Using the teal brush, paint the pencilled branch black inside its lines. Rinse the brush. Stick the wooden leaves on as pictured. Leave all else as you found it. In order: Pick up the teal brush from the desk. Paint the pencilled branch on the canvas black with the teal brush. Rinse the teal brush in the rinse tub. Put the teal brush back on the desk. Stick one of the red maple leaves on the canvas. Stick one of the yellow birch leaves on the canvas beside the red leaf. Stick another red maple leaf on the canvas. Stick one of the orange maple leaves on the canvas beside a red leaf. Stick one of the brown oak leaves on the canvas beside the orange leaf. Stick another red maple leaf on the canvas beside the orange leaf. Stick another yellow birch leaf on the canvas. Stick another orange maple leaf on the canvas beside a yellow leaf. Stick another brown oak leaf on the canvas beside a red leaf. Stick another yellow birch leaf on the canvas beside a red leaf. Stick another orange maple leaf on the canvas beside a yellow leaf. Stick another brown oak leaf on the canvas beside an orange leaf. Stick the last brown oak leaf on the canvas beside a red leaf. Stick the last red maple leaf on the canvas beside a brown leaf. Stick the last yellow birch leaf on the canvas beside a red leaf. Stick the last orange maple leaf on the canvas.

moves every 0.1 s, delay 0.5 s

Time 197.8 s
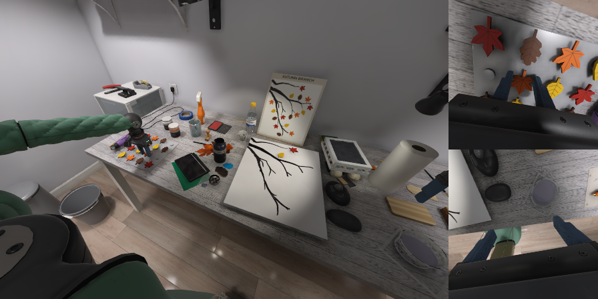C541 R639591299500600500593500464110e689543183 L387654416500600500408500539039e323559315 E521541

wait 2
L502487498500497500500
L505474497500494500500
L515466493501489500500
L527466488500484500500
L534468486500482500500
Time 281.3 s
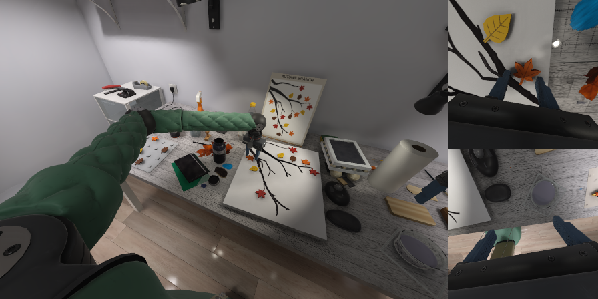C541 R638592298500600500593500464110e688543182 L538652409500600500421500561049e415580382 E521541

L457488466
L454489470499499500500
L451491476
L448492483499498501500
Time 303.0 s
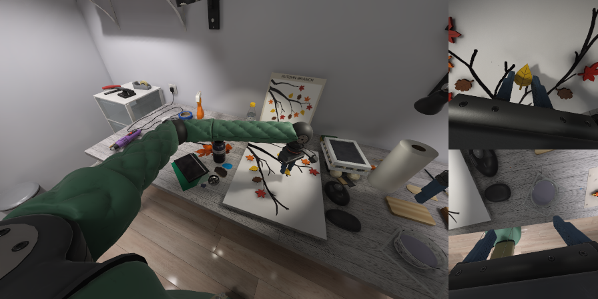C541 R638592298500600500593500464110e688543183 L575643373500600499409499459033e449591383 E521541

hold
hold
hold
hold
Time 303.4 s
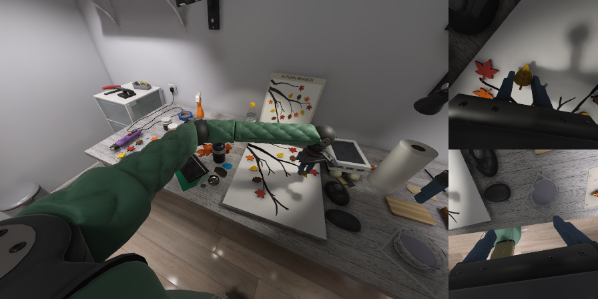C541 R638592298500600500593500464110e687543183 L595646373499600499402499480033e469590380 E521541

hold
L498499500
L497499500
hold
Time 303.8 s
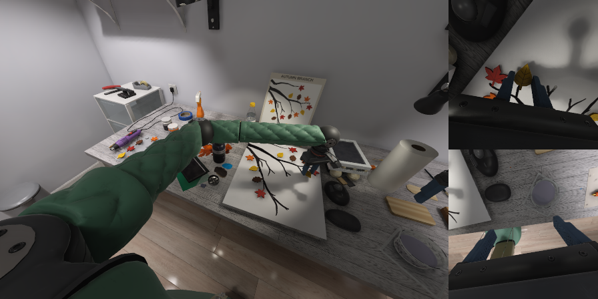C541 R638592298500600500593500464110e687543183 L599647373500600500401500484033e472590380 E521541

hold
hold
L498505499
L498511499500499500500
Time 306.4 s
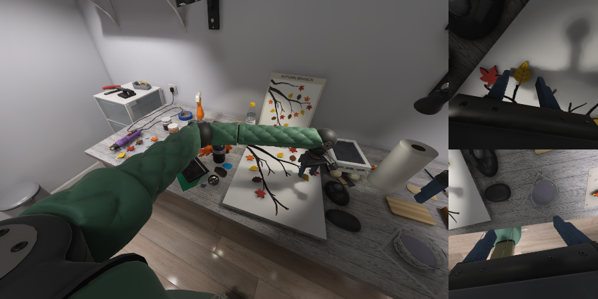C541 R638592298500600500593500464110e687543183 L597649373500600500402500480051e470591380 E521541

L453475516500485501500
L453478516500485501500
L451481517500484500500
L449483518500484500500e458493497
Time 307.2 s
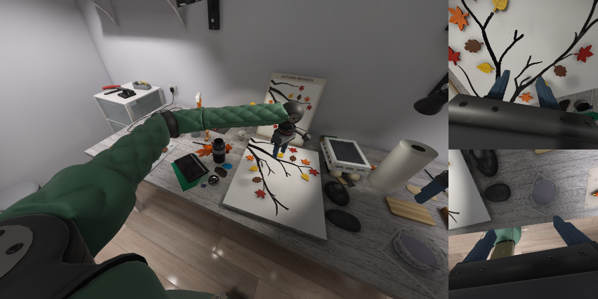C541 R638592298500600500593500464110e688543182 L561626387500600500421500438051e435583385 E521541

L449493518500484500500
L448494517500484500500
L448495518500483500500
L447497519500483501500
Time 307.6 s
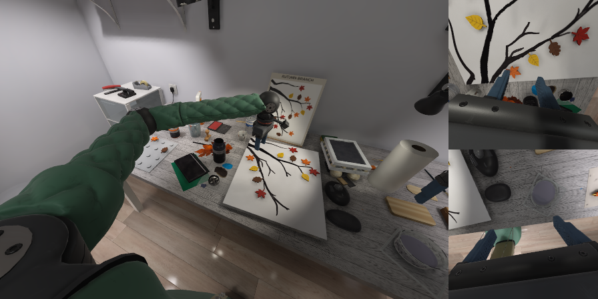C541 R638592298500600500593500464110e688543182 L539620395500600501440501420051e414580383 E521541

L447498519500483501500e465494484
L448499518500484500500e464494482
L449499517500484500500e468497482
L449499517500484500500e470496482
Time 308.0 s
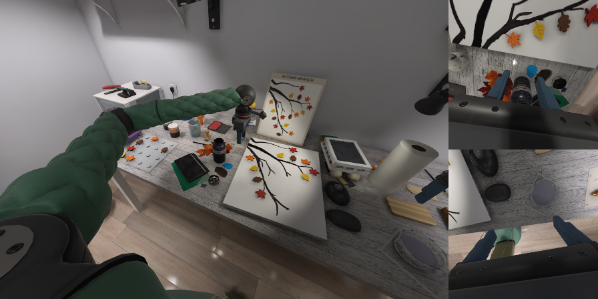C541 R639592298500600500593500464110e688543182 L520617402500600500459500409051e394578377 E521541

L449500518500484500500
L446500519500483500500
L447502518500483500500
L449503518500483500500
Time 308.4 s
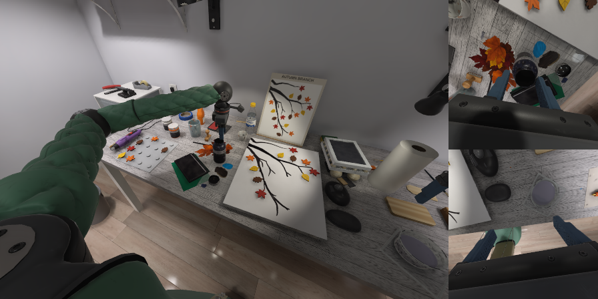C541 R639592298500600500593500464110e688543182 L494617412500600500487500401051e376575369 E521541

L447505518500482501500e478494482
L449507517500483501500
L449508518501483500500
L450510518501483500500
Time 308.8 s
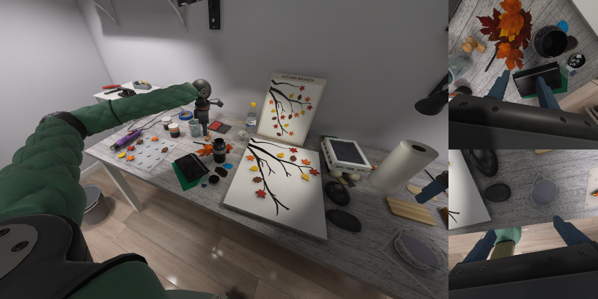C541 R639592298500600500593500464110e688543182 L475617419500600500509500400051e361573359 E521541

L449511517500483500500
L450513517500483500500
L452515517500483500500
L453516516501484500500e493500492
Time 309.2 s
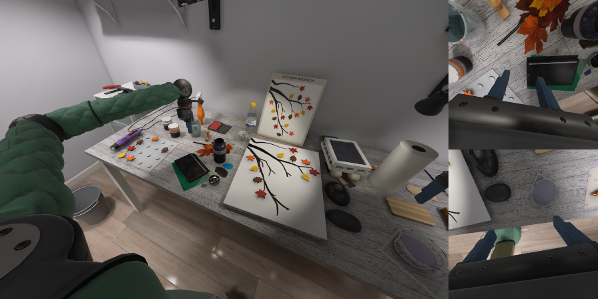C541 R639592299500600500593500464110e689543182 L450620428500600499538500407051e350570350 E521541

L452517516501483501500e494499493
L453518516500483501500e497501496
L453521516500483500500
L454521516501484500500
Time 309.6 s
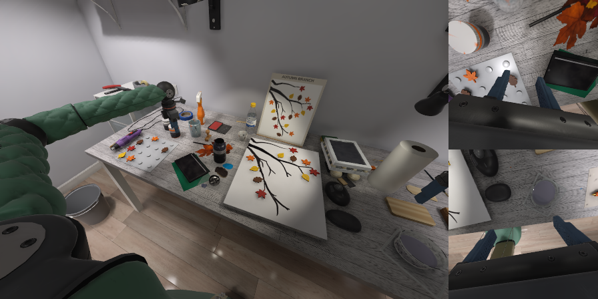C541 R639592299500600500593500464110e689543182 L427626437500600500561499420051e343570342 E521541

L456520515501484501500
L465516511500487501500
L476511508500491500500
L489504503
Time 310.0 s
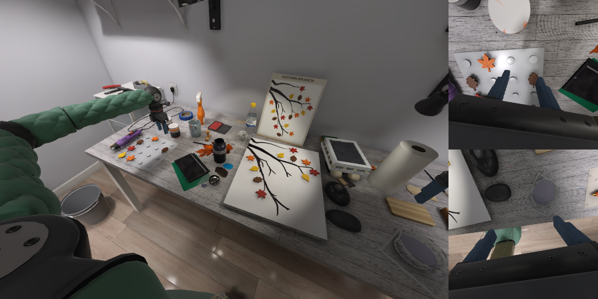C541 R639592299500600500593500464110e689543183 L407634444500600500579500439051e339569338 E521541

L497500500
hold
hold
hold
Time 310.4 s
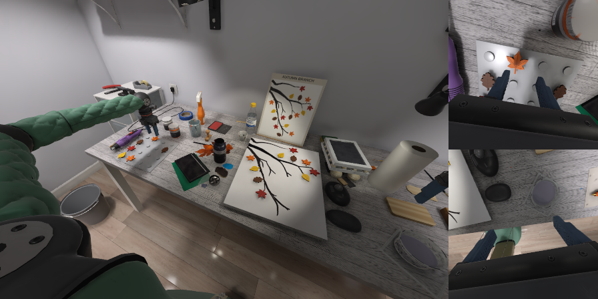C541 R639592299500600500593500464110e689543182 L388644451500600499591500459051e338571336 E521541

hold
L501497499
L502497498
hold
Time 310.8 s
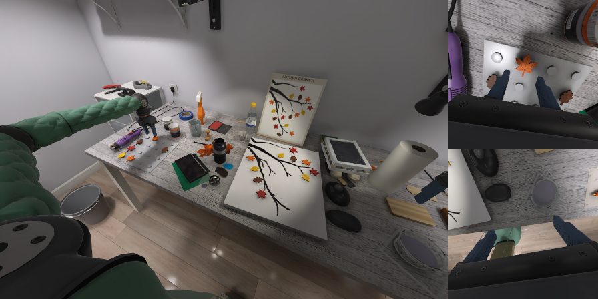C541 R639592299500600500593500464110e689543182 L385645453500600500592500462051e338571336 E521541

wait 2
L500505499
L501512500
L501515500
L501515499
L500512498
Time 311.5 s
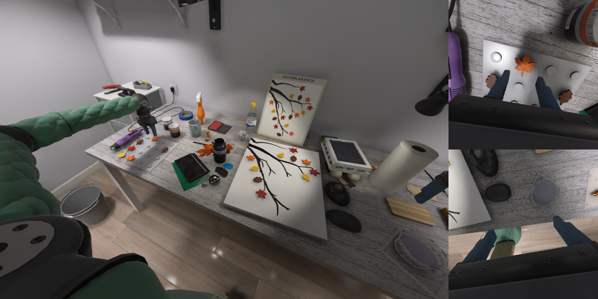C541 R639592299500600500593500464110e689543182 L385645452500600500592500462051e338571336 E521541

L500509499
L501504499
hold
hold
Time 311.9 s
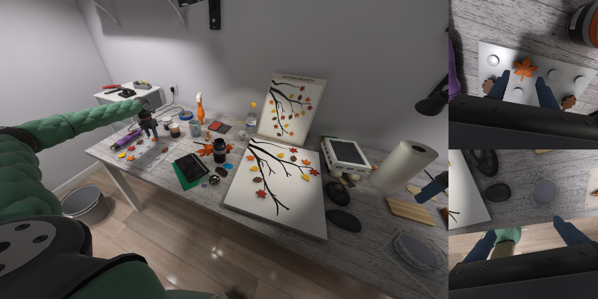C541 R639592299500600500593500464110e689543182 L385651453500600500592500462051e339573337 E521541

L500497499501500500460
L500498499501500500460
L501499499500500500460
hold
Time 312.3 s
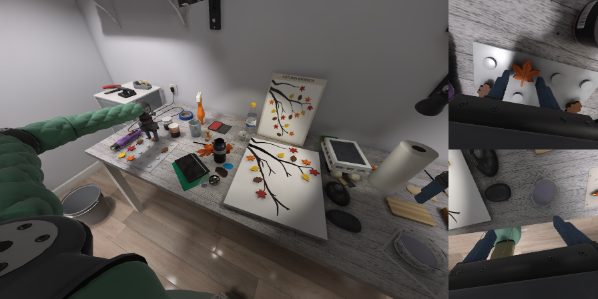C541 R639592299500600500593500464110e689543182 L385655452500600500592500462051e340574337 E521541

L501498499500500500490
L501498499500500500490
L500498499500500500490
Le504499505
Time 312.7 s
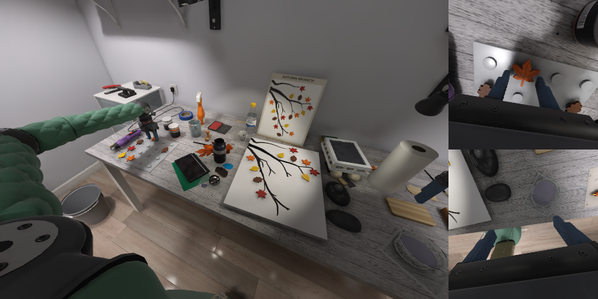C541 R639592299500600500593500464110e689543182 L385655453500600500592500462040e339574337 E521541

hold
hold
hold
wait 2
L501487498500503500500
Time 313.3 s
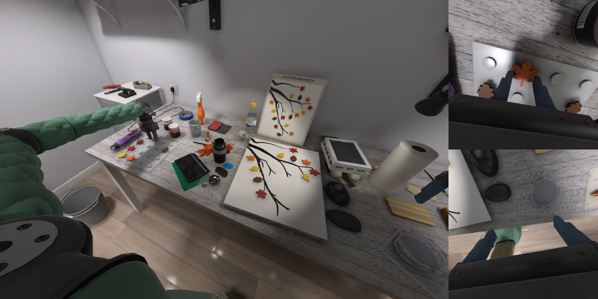C541 R639592299500600500593500464110e689543182 L385655453500600500592500462039e339574337 E521541

L504476494500506500500
L514474481500509500500
L525479467500512500500
L531484460500513500500
L532487457500513500500
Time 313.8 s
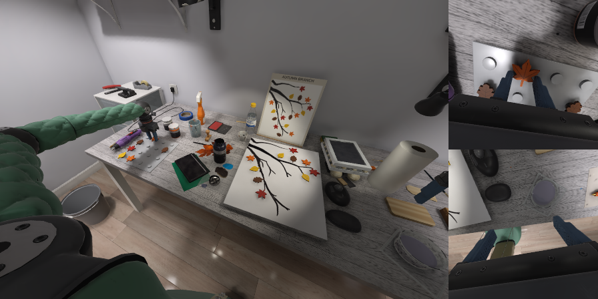C541 R639592299500600500593500464110e689543182 L385655453500600500592500462039e339573337 E521541

L532489458500513500500
L534490459499513500500
L537491461499513499500
L540492462499514499500
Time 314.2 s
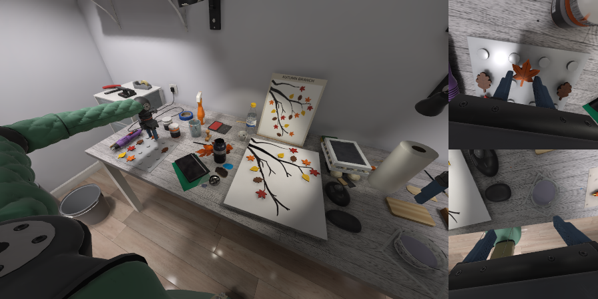C541 R639592299500600500593500464110e689543182 L391646445500600500587500450039e336570333 E521541

L541493466500514500500
L544494467500514500500e507502511
L545495470499514500500e510505515
L547495472499514500500
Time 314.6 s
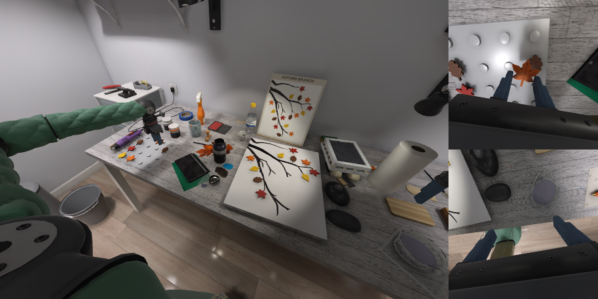C541 R639592299500600500593500464110e689543183 L405642427499600501575501434039e331566327 E521541

L547497474500514500500
L547497475500514499500
L547497477500514499500
L548498478500514500500
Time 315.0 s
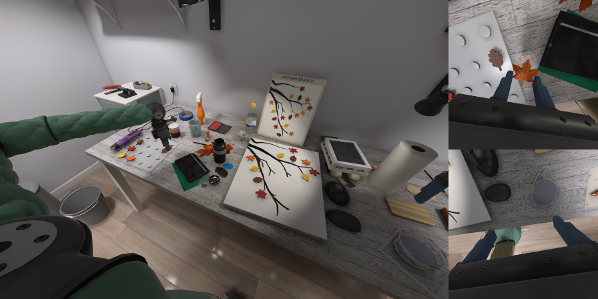C541 R639592299500600500593500464110e689543183 L423639412500600501559501419039e331566327 E521541

L548499479500514500500e529514530
L549499479500514500500
L549498480500514500500
L550499479499515499500
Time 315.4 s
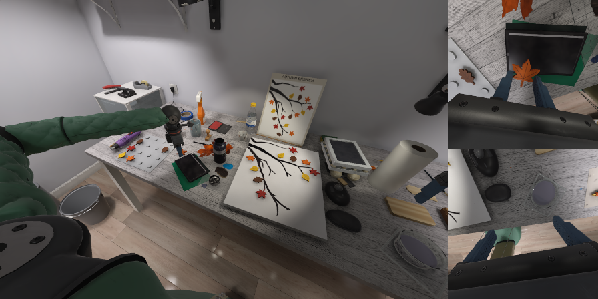C541 R639592299500600500593500464110e689543183 L444638400500600500540500408039e336570335 E521541

L549499479499515499500
L549499480500514500500e541514530
L549499480500514500500e544511530
L549499480500514499500
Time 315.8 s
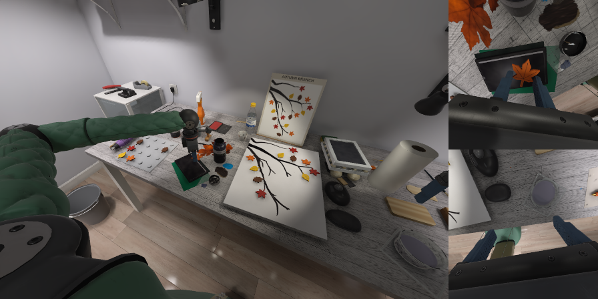C541 R639592299500600500593500464110e689543183 L465638391500600501520501402039e347576346 E521541

L549499482500514499500
L550500484500514500500
L550501485500515500500
L549501488500515499500
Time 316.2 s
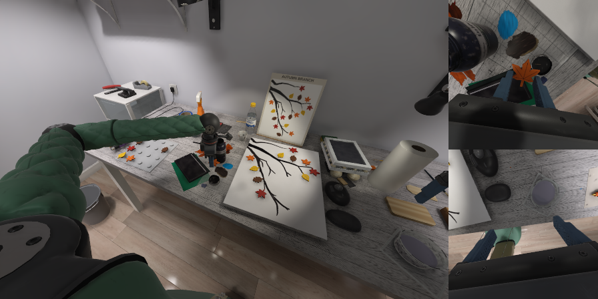C541 R639592299500600500593500464110e689543183 L484638383500600500500500400039e363583358 E521541

L550502489501515499500
L551503491501514500500e556506517
L553503493500515500500e558503516
L552503496500515500500
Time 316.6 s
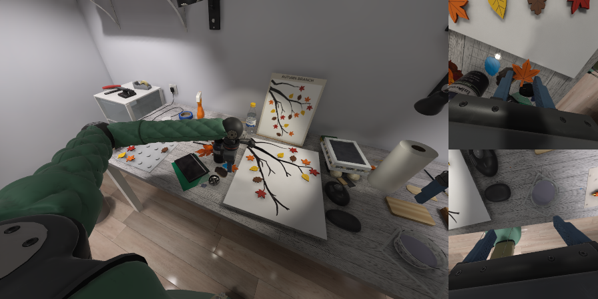C541 R639592299500600500593500464110e688543183 L510638374500600500476500403039e384588370 E521541

L552504498500514499500
L551505500500514499500
L551506501500515499500
L551506503501515499500
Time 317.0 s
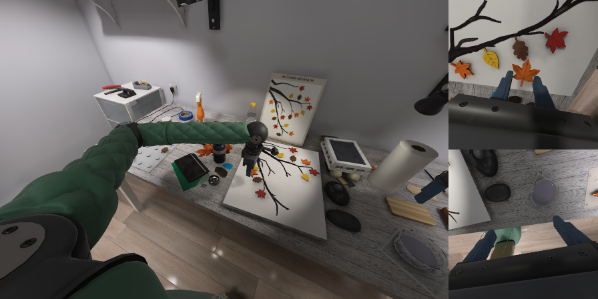C541 R639592299500600500593500464110e688543182 L529639370500600500457500410039e406592378 E521541

L550506506501514499500
L548506507500513499500
L539505506500511499500
L526503504501508499500
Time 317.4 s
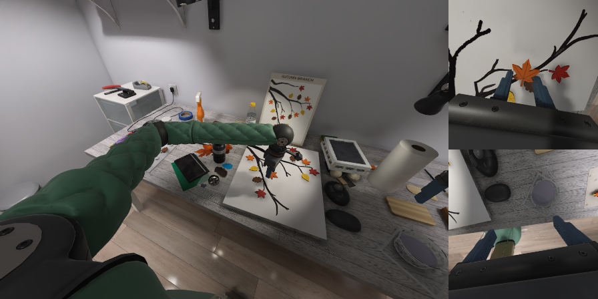C541 R638592298500600500593500464110e688543183 L555642368499600499436499423039e430593382 E521541

L512501502
hold
L498498500500500500500
hold
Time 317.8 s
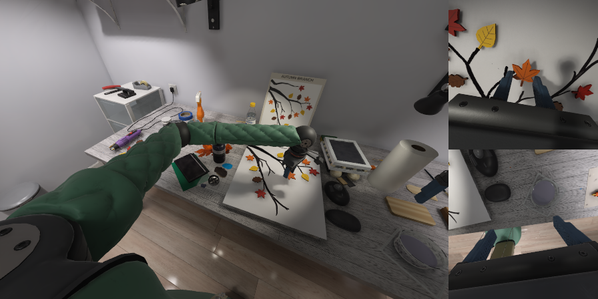C541 R638592298500600500593500464110e688543183 L578645371500600499421499439039e452594382 E521541

L499500500
L499506500500499500500e504502499
L498511500
L498511500500499500500
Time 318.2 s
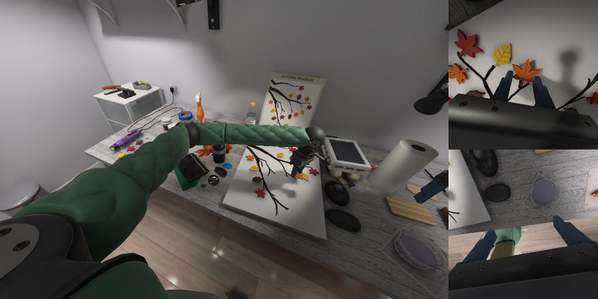C541 R638592298500600500593500464110e687543183 L585647372500600500416500445039e458594381 E521541

L498509500
L499507499
L499505499
L499503499
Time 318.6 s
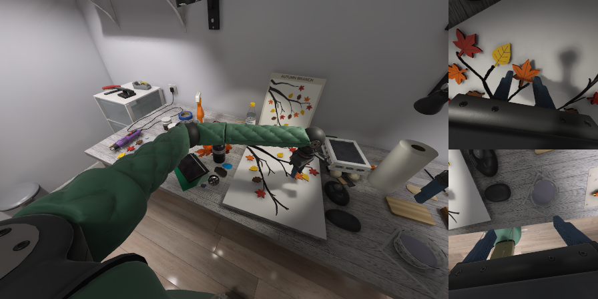C541 R638592298500600500593500464110e687543183 L585648372500600500417500445039e459594381 E521541

hold
hold
L499500500
L499499500500500500510
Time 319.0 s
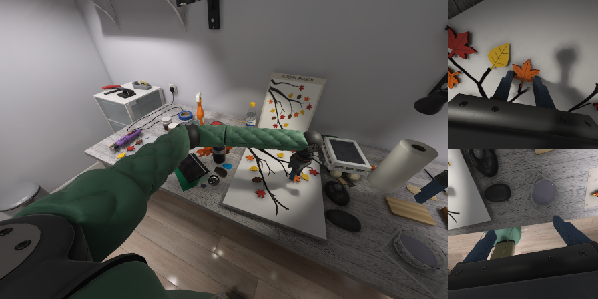C541 R638592298500600500593500464110e687543183 L585653372500600500417500444039e458596381 E521541

hold
hold
hold
L498497499
L498493499
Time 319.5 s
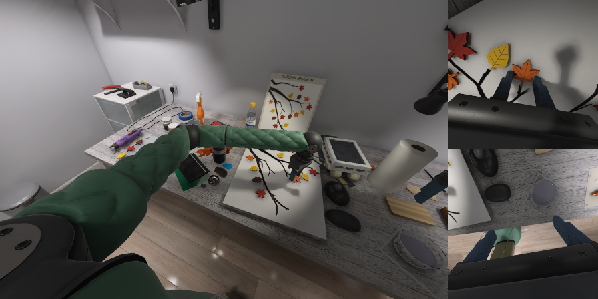C541 R638592299500600500593500464110e688543183 L585653372500600500417500444039e459596381 E521541

L497487499500499500497
L490480498500495500500
L480476496500490499500
L465479493500488499500
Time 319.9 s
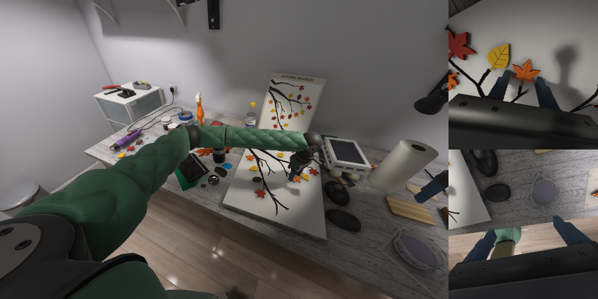C541 R638592298500600500593500464110e687543183 L585653372500600500417500444049e458596380 E521541

L452486490500488500500
L446489490500488500500e455500500
L445489490500488500500e453497499
L446490492499487501500
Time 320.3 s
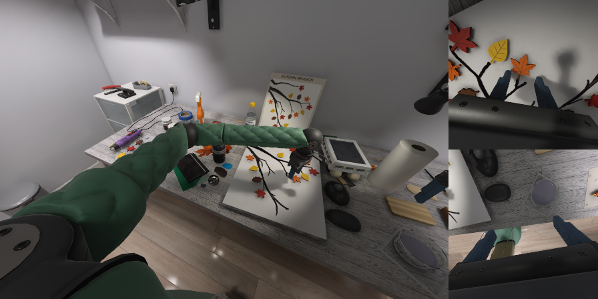C541 R638592298500600500593500464110e687543183 L582647372500600500420500440046e457594381 E521541

L445491494499487501500
L445492498500487500500
L444494502500486500500
L444494506499486501500
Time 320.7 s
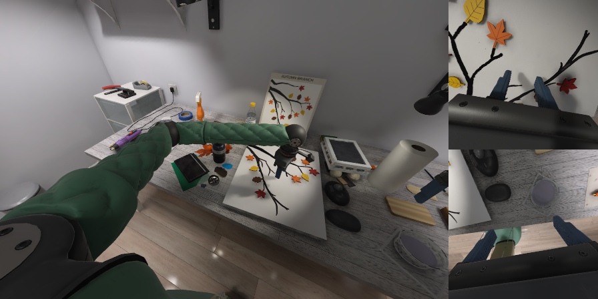C541 R638592298500600500593500464110e688543183 L562641368501600501433501426046e438594382 E521541

L445495509499486501500
L446496512500486500500e448491483
L446496515500486500500e449489481
L447496517500486500500e452490479
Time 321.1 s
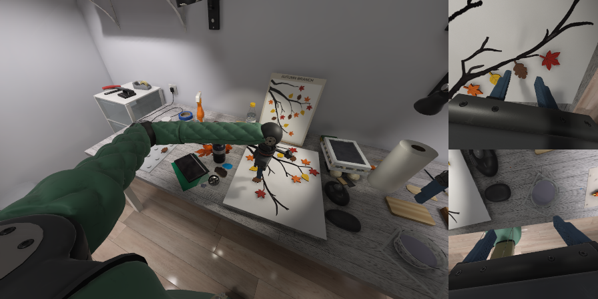C541 R638592298500600500593500464110e688543183 L538638366501600501449501414046e415592380 E521541

L447498518500486500500e454490477
L449498519500487500500e458489477
L449499521500487501500e461488477
L448499523500486501500
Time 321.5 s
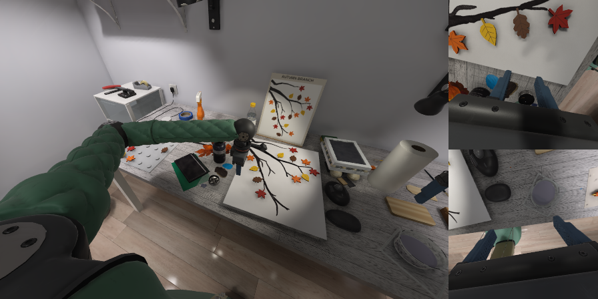C541 R639592298500600500593500464110e688543182 L514636371500600500469500405046e391589373 E521541

L450499523500486500500
L449499523500486500500
L449499523500486500500
L450499523500486500500
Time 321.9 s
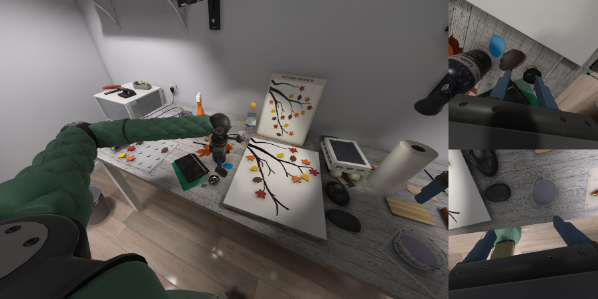C541 R639592299500600500593500464110e688543182 L492635380500600500490500401046e369584363 E521541

L451499522500486500500
L450499522500486500500e478486478
L450499522500487500500e481486480
L449500524501486500500e484490481
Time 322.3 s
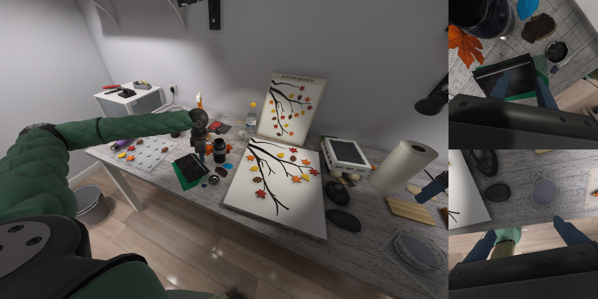C541 R639592299500600500593500464110e689543182 L470636390500600500511500401046e352578351 E521541

L451501523501486500500e487491484
L451501523500486501500
L451501524500486500500
L452501524500487500500
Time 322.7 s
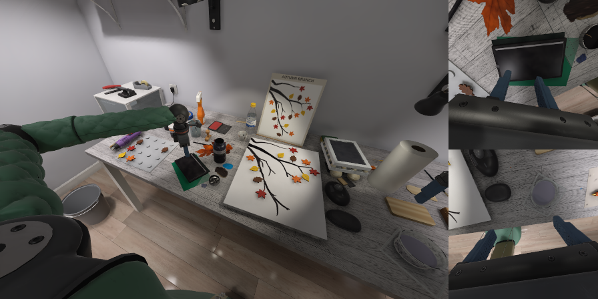C541 R639592299500600500593500464110e689543183 L448636401500600500532499405046e340572339 E521541

L451502525500487501500
L452504525501486501500
L452504525501486500500
L453504525500486500500
